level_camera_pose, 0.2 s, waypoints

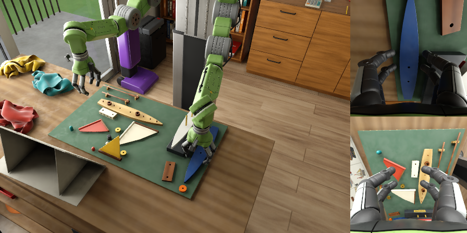R -369 754 974, 0 100 0, 44 0 90, 54, tips 18 -35 147, 18 35 146, -18 35 147, -18 -35 146. L 100 886 707, 0 100 0, -89 0 45, 57, tips 18 36 147, 18 -37 146, -18 -37 147, -18 37 147. Base. Camera 935, 1 69 72, 100 -1 0
R408688494500600500544500590054t500500500i500500500m500500500r500500500 L525721427500600500411500545057t500500500i500500500m500500500r500500500 B500500500

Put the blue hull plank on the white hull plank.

Ri500499500r500500501 L525725427500600500411500545057i500499500
